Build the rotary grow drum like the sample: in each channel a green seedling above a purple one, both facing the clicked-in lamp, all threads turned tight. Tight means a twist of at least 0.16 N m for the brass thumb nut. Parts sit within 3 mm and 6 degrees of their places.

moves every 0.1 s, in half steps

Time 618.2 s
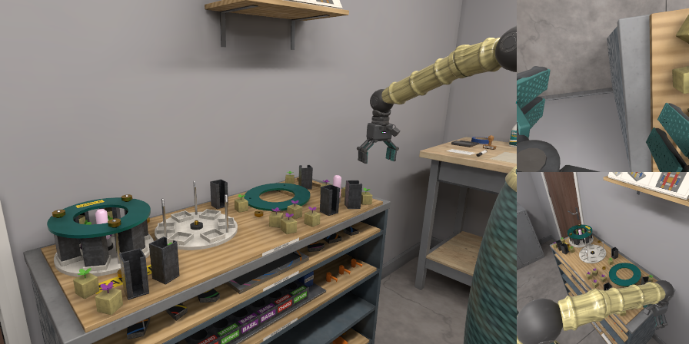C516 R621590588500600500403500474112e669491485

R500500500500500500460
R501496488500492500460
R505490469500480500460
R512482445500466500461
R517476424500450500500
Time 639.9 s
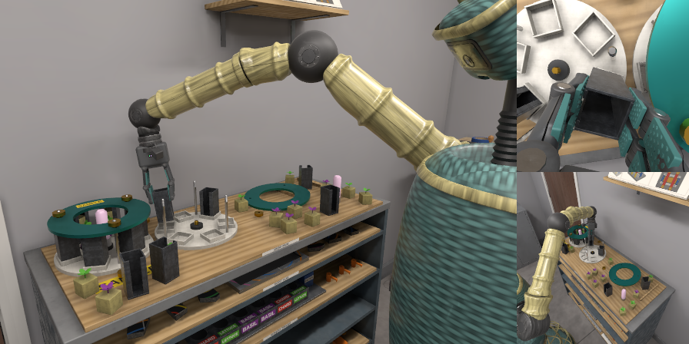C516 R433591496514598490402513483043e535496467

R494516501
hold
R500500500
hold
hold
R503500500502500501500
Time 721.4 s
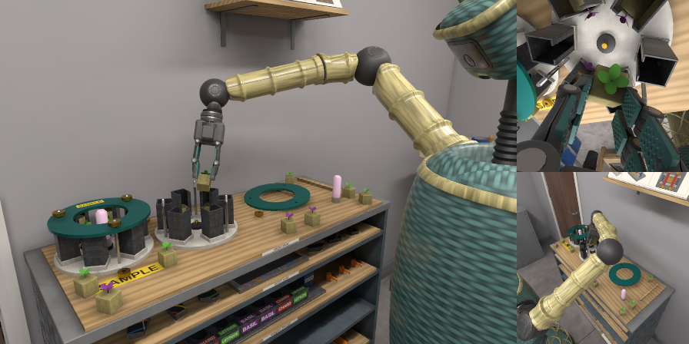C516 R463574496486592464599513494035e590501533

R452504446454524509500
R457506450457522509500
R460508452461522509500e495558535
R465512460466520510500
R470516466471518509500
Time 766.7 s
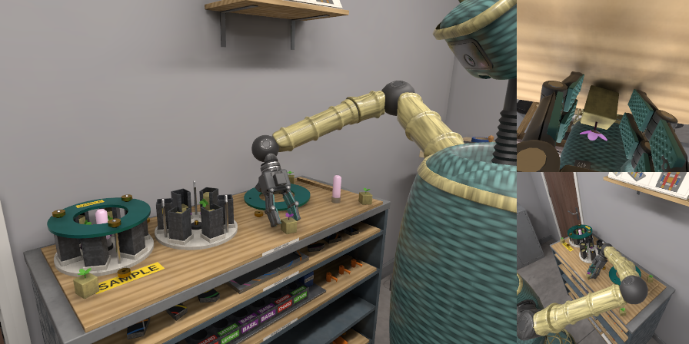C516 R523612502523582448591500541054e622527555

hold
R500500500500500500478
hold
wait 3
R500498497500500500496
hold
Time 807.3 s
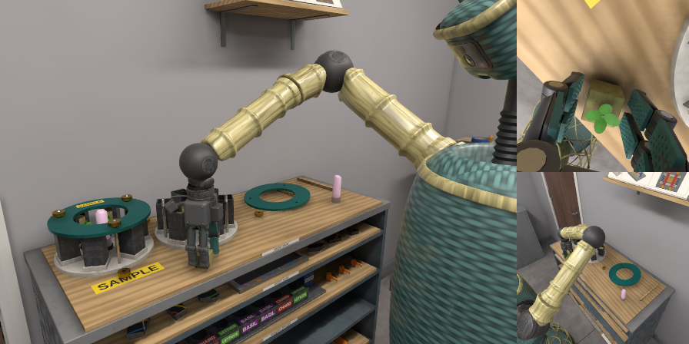C516 R468610449500600501526499597053e557505514

R494450501497500493500
R485438504495500487500e496504499
R470438508492500473500e470522491
R460450511489500460500
R461472509488500462500
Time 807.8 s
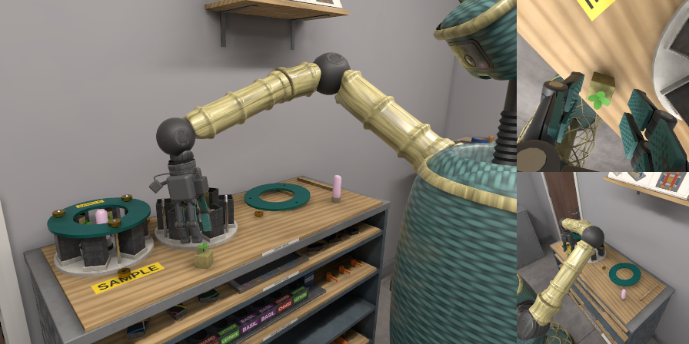C516 R464597451515599496526500597053e552508512

R471492506489500467500
R486508502495500479500
R497518500
R502514497
R503504500500500500500
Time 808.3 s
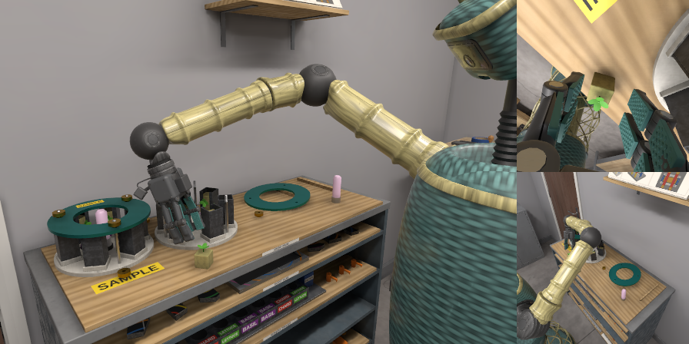C516 R459597452534593490526500596053e544514509

hold
hold
hold
R500500500
R501512498
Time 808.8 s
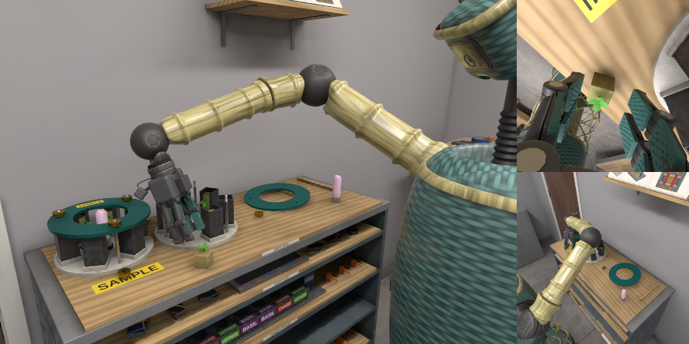C516 R459597452534593490526500596053e544514509

R505530496
R510546497
R511558498
R510554497
R507538497e495520511
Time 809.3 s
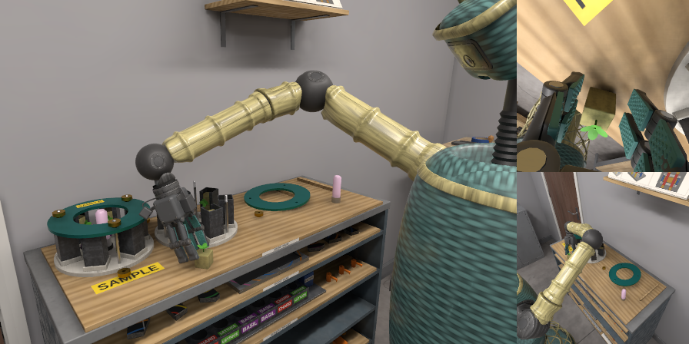C516 R462610451535593490526500597053e543518511

R504522498
hold
hold
R501498498500500500479
hold
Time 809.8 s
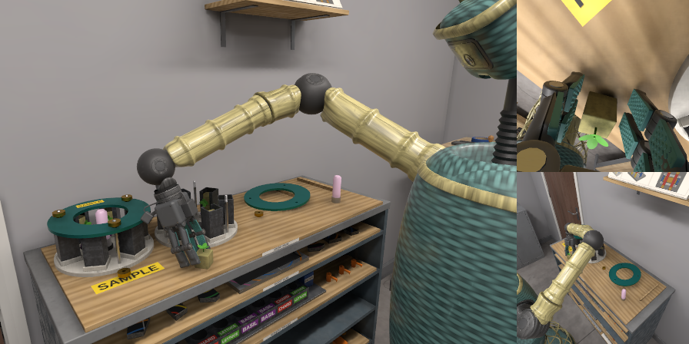C516 R462612451535593490526501596049e542520512

hold
hold
hold
hold
R499476502502500501496
R499450504502500504500
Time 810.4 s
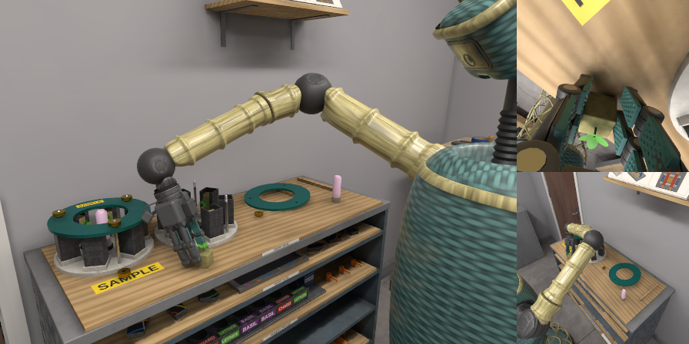C516 R462610451534593490526500596035e543519511

R497418515506502512500
R495400531511504523500
R490400549517508534500e576422507
R489414564526512543500e585422509
R487432574531514549500
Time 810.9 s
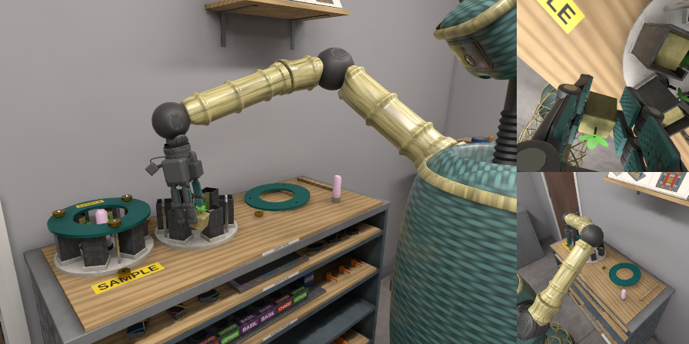C516 R460587462510600502533495594035e559501512

R484446577533516553500
R485458580536518553500
R485466583539520552500e568432467
R484472582540520551500e550440457
R483478579538520547500e530446448
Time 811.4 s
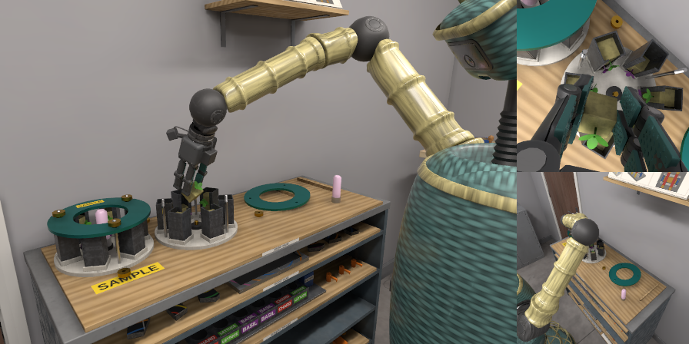C516 R455575484466587537553486583035e578482507

R482484573536520543500e509456445
R482490571534520539500e493470448
R480498567530518534500e480484459
R480504562525514527500e472496470
R478512555519512521500e467506481
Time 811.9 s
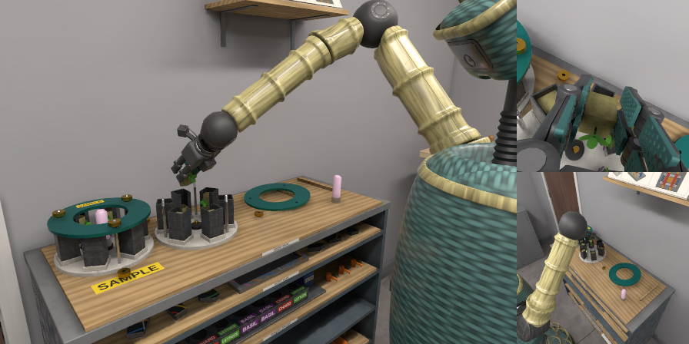C516 R451572501450560562570485570035e577476496

R478518548516510516500e464514492
R479524539510506510500e466520500
R482528532507504505500e471520506
R484524523503502502500
R487520515
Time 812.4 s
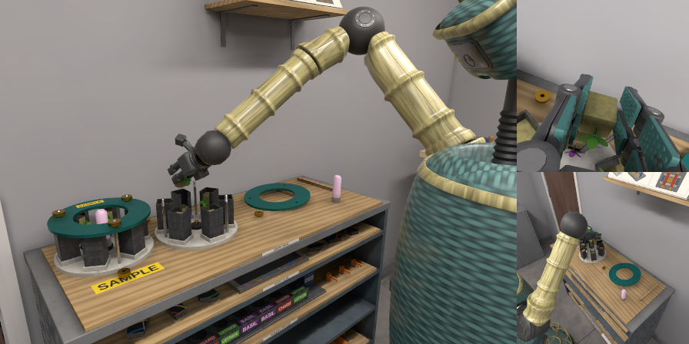C516 R445578513449548571576486564035e569480496

R493512507
hold
hold
R500500500
hold
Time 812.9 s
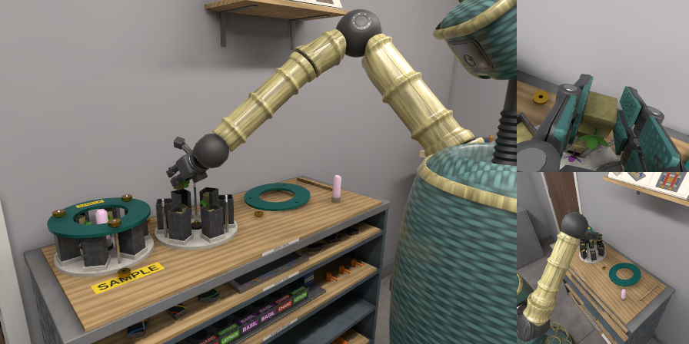C516 R444580514449548571576486564035e568481496

hold
hold
R498500499
hold
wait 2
R503504500
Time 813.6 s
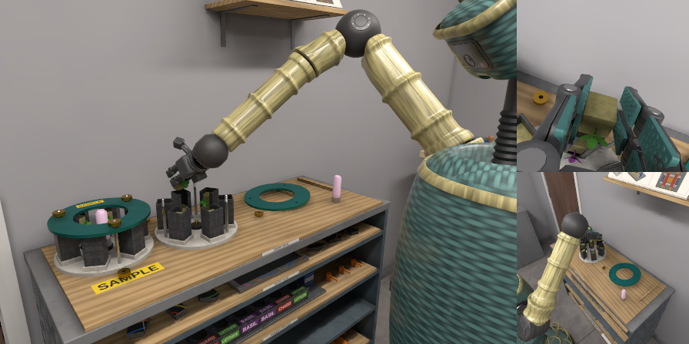C516 R443580514449548571576486564035e568481496

R503508500
R501512498
R498512499
R493508500
R489504502500500503500
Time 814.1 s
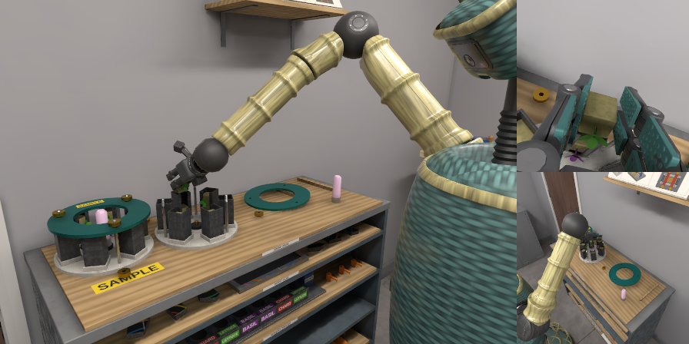C516 R443583514449548571576486564035e566482496

R494508501500500510500
R506512499502500518500e500512517
R514514498504500522500
R514514498502500521500
R507508497501500513500
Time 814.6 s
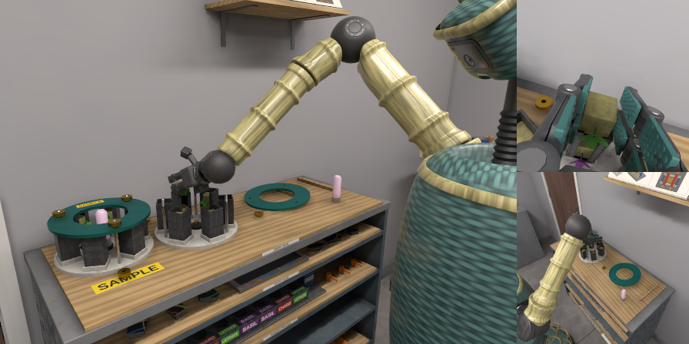C516 R444586514442538572577497564035e565485499

R503504500501500506500
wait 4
R501498498
hold
hold
hold
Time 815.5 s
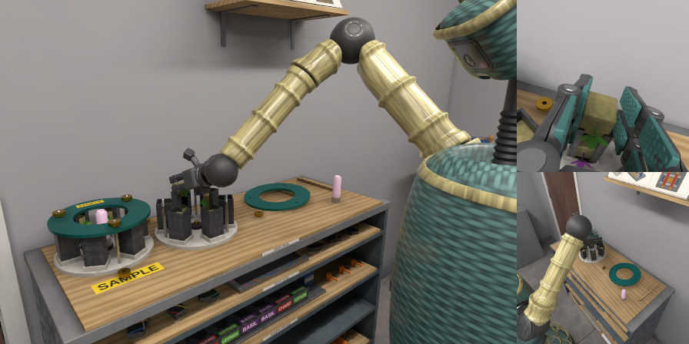C516 R445586513441537572577499564035e565485500

R500500500500500500512
hold
hold
hold
hold
hold
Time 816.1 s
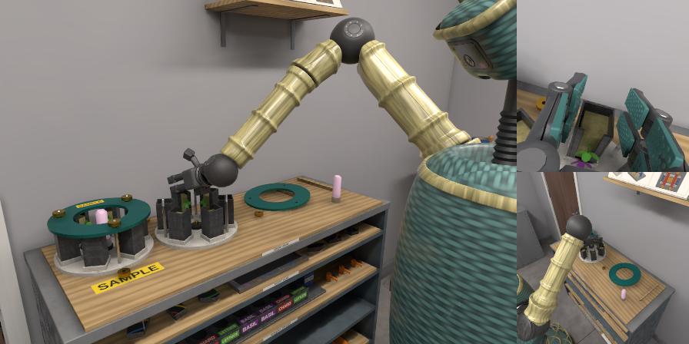C516 R445586513441537572577499564047e565485500

R516490502497506498500
R538480505492512494500
R568478514485520490500e549472507
R595484525480528486500e562474517
R606492534476534485500e568478521
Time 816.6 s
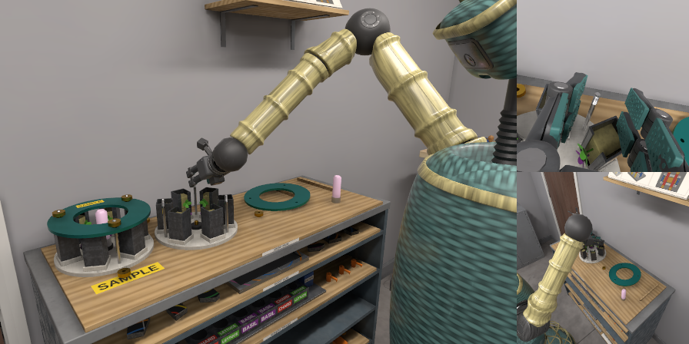C516 R462582518458550576587499549047e575480501

R611494534475538487500e572482526
R611494534474538489500e575488533
R612498535471538489500e577494537
R612498535470538491500e582498541
R612498535470538494500e585504543
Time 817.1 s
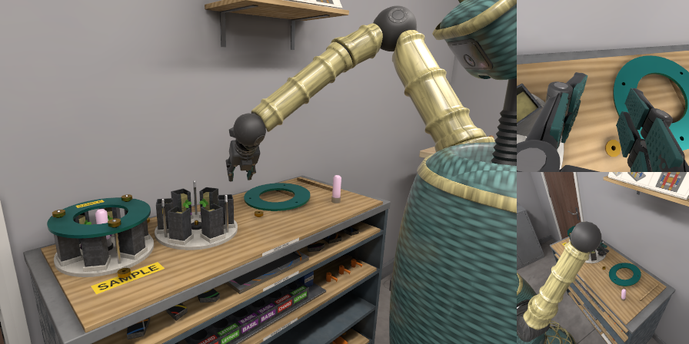C516 R492581528488572569598499518047e596477511

R612498535472538495500e591510545
R612500535471538496500e595516545
R611500534470538501500e601520544
R609500533470538501503e605526545
R606500534472538502500e609532543
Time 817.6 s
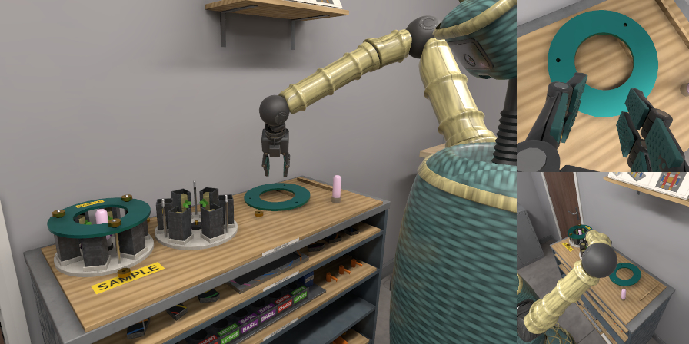C516 R522581537508588547599499484050e624482523

R605500535472538505500e614538539
R603500534473536508500e619544536
R603502531474536509500e623552531
R601502530476534510500e624560526
R598504531477534511500e624568522
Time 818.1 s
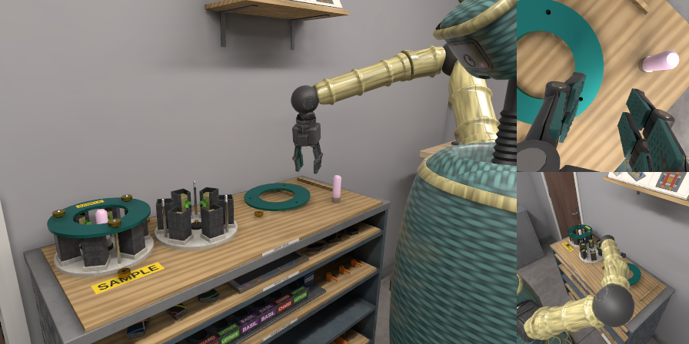C516 R549582547511597521588500453050e657495533

R596504531479534512500e623576516
R590506529481532513500e617586514
R573506525485526511500e598594518
R556508518488520506500e576614532
R546510515491516506500e562632537
